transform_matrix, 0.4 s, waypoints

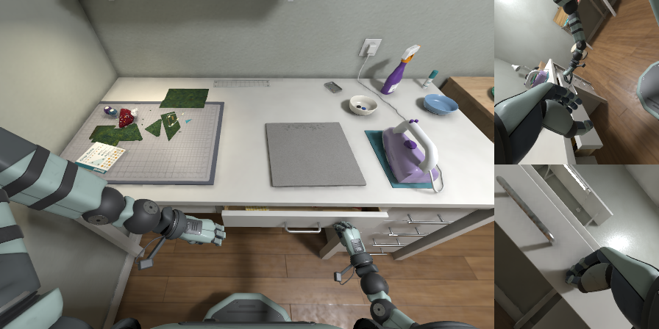R 408 -327 20, 75 12 -64, 63 12 76, 0, tips 13 34 104, 18 42 105, 3 37 103, -10 39 101. L 301 102 190, 8 -9 -99, 1 100 -9, 33, tips 12 -17 104, 17 -63 105, 3 -62 105, -11 -63 102. Base. Head 0 52. Camera 124 -1 753, 62 0 -79, 0 -100 0
right matrix: -0.168 0.634 0.755 0.408 0.986 0.117 0.121 -0.327 -0.011 0.764 -0.645 0.020; gripper: 0.000; thumb: 0.013 0.034 0.104; index: 0.018 0.042 0.105; middle: 0.003 0.037 0.103; ring: -0.010 0.039 0.101
left matrix: -0.996 0.012 0.084 0.301 0.004 0.996 -0.087 0.102 -0.085 -0.086 -0.993 0.190; gripper: 0.033; thumb: 0.012 -0.017 0.104; index: 0.017 -0.063 0.105; middle: 0.003 -0.062 0.105; ring: -0.011 -0.063 0.102
base: 0.000 0.000 0.000
head: 0.001 0.907

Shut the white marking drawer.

right matrix: -0.173 0.638 0.750 0.431 0.985 0.119 0.126 -0.326 -0.009 0.761 -0.649 0.019; thumb: 0.014 0.038 0.103; index: 0.018 0.040 0.104; middle: 0.003 0.041 0.105; ring: -0.010 0.042 0.102
left matrix: -0.997 0.012 0.082 0.302 0.004 0.996 -0.087 0.102 -0.083 -0.086 -0.993 0.189; gripper: 0.034; thumb: 0.013 -0.017 0.104; index: 0.017 -0.062 0.105; ring: -0.010 -0.062 0.102
